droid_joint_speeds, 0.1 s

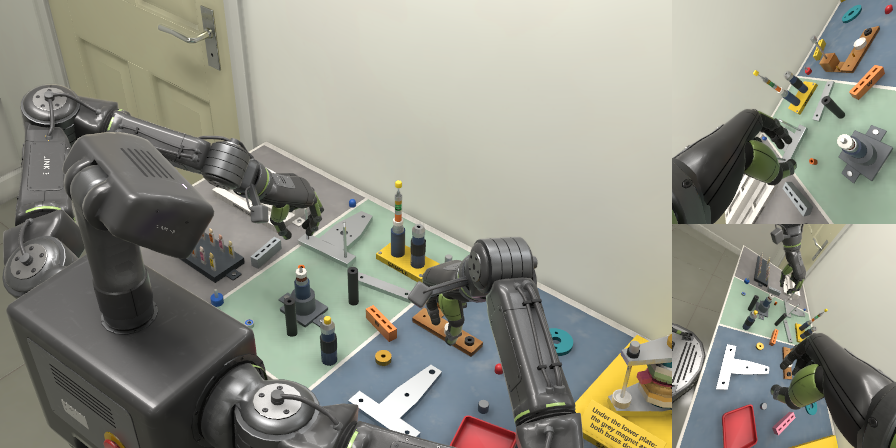R joints 84 74 -60 121 110 -75 -13, 373 -230 1006, 0 0 -100, 46 89 0, 15, tips 15 25 125, 15 68 126, 6 43 74, -10 40 66, -21 39 60. L joints 113 51 -115 121 60 -54 52, 489 158 920, 14 11 -98, -88 47 -7, 23, tips 15 -27 124, 24 -66 126, 6 -66 125, -10 -40 66, -21 -39 59. Torso joints 335. Base. Camera -405 -712 1926, 59 51 -62, 63 -77 -3

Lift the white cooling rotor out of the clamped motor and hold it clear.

[0.00, 0.00, 0.00, 0.00, 0.00, 0.00, 0.00, 0.84, 0.000, 0.000, 0.000, 0.000, 0.000, 0.000, 0.000, 0.000, 0.000, 0.000, 0.000, 0.000, 0.000, 0.000, 0.000, 0.12, -0.11, 0.20, 0.14, 0.52, -0.16, 0.13, 0.76, 0.000, 0.000, 0.000, 0.000, 0.000, 0.000, 0.000, 0.000, 0.000, 0.000, 0.000, 0.000, 0.000, 0.000, 0.000, 0.000, 0.000, 0.000, 0.00]
